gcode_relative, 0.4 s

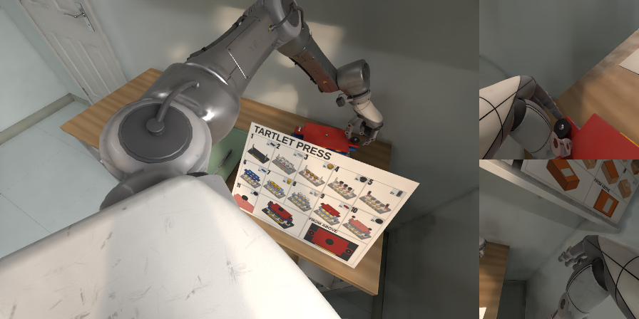R 572 -41 542, 0 0 -100, 100 0 0, 104, tips 9 -10 133, 25 112 135, 7 113 135, -11 113 131. L 723 256 115, -1 1 -100, -38 93 1, 22, tips 14 -24 134, 16 -77 135, 7 -47 80, -11 -43 71. Base. Head 58 53. Camera 97 65 651, 32 51 -80, 84 -54 0

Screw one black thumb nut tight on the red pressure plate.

T1 G91 G1 X0.5 Y-0.1 Z-0.2
T2 G91 G1 X0.4 Y-1.0 Z-0.4 A0.1 B0.2 C41.3 S21.0
